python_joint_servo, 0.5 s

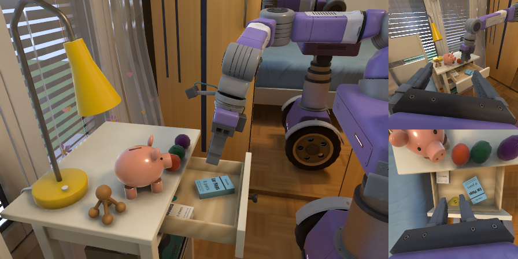R joints 3 87 63 87 79 -73 79, 477 164 157, 23 16 -96, 13 -98 -14, 30. L joints 89 27 -3 133 62 88 -19, 220 372 284, 89 -45 -7, -45 -83 -33, 94. Torso joints 135. Camera 393 712 516, 20 -86 -46, -97 -22 -2
right.servo_j([0.056, 1.524, 1.103, 1.516, 1.387, -1.267, 1.379])
right.gripper.move(0.030)
left.servo_j([1.549, 0.463, -0.055, 2.314, 1.085, 1.538, -0.335])
left.gripper.move(0.094)
torso.move(0.135)

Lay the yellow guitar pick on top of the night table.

right.servo_j([0.169, 1.459, 1.055, 1.386, 1.335, -1.100, 0.974])
right.gripper.move(0.027)
